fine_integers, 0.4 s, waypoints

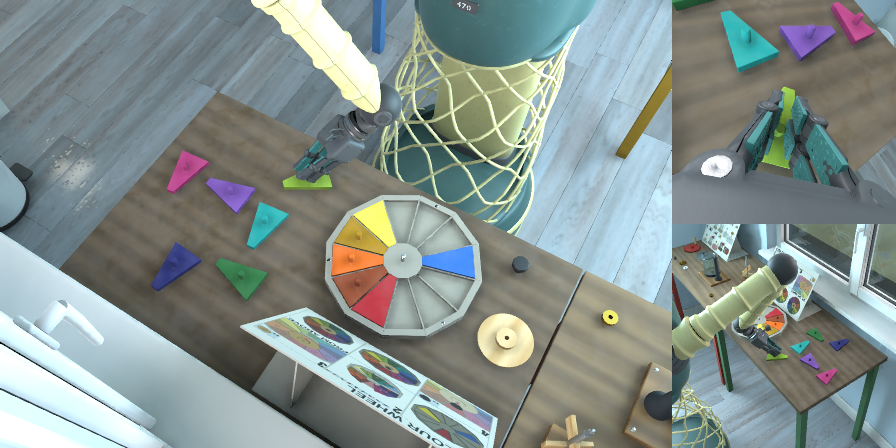R 590 -152 843, 52 -47 -71, -67 -74 1, 13. Camera 1171 335 1977, -39 -28 -88, -53 85 -4
58973,-15196,84349,24969,-9519,10288,1277

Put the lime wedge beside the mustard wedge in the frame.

58926,-15171,85804,24984,-9504,10298,0
